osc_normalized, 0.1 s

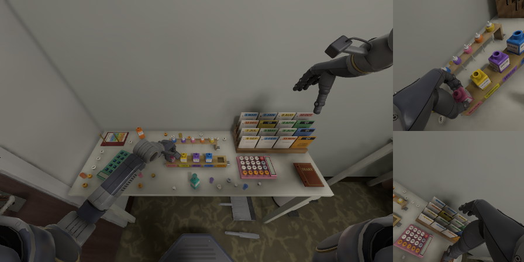R 483 -343 434, 0 0 -100, 100 0 0, 96, tips 15 -12 123, 21 106 124, 4 106 125, -13 107 122, -28 104 102. L 503 131 66, 0 -3 -100, -98 22 -1, 25, tips 21 -25 125, 23 -67 125, 7 -64 124, -10 -43 56, -22 -41 51. Base. Head 0 48. Camera 110 -1 695, 67 0 -74, 0 -100 0

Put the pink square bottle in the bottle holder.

[0.002, 0.000, -0.001, 0.000, 0.000, 0.000, -1.00, 0.000, 0.000, 0.000, 0.000, 0.000, 0.000, 0.000, 0.000, 0.000, 0.000, 0.000, 0.000, 0.000, 0.000, 0.000, 0.006, 0.000, 0.008, 0.000, 0.000, 0.000, 0.64, 0.006, 0.081, 0.019, 0.006, -0.045, 0.013, 0.004, -0.039, 0.014, 0.000, 0.000, 0.000, 0.000, 0.000, 0.000, 0.000, 0.000, 0.000, 0.000, 0.000]
